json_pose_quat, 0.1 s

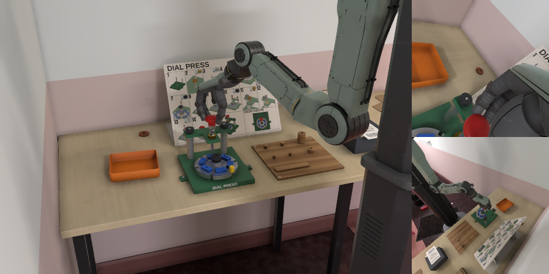R 569 81 968, 1 1 -100, 97 25 1, 33, tips 19 30 148, 31 83 150, 8 83 150, -13 51 67. Base. Camera -532 768 1588, 76 -46 -47, -52 -85 -1
{"arm": {"position": [0.569, 0.081, 0.968], "rotation": [0.000, 0.611, 0.792, 0.007], "gripper": 0.033, "thumb": [0.019, 0.030, 0.148], "index": [0.031, 0.083, 0.150], "middle": [0.008, 0.083, 0.150], "ring": [-0.013, 0.051, 0.067]}, "base": [0.000, 0.000, 0.000]}

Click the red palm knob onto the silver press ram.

{"arm": {"position": [0.568, 0.081, 0.954], "rotation": [-0.001, 0.611, 0.792, 0.006], "gripper": 0.019, "thumb": [0.023, 0.068, 0.134], "index": [0.028, 0.063, 0.144], "middle": [0.007, 0.065, 0.142]}}
